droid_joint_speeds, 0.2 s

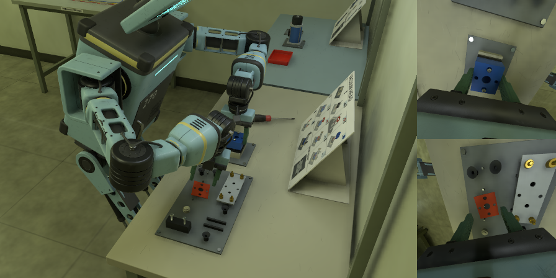R joints 108 49 -96 122 94 -90 -30, 365 -207 62, -21 -4 -98, 95 21 -22, 62. L joints 108 22 -95 112 83 -86 1, 397 41 62, 0 0 -100, -100 0 0, 54. Torso joints 440. Base. Camera 694 -1068 856, -28 77 -57, 94 35 1

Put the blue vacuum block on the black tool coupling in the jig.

[0.00, 0.00, 0.00, 0.00, 0.00, 0.00, 0.00, 0.44, -0.02, 0.00, -0.01, -0.02, 0.00, 0.00, -0.02, 0.60, 0.000, 0.000, 0.000, 0.00]
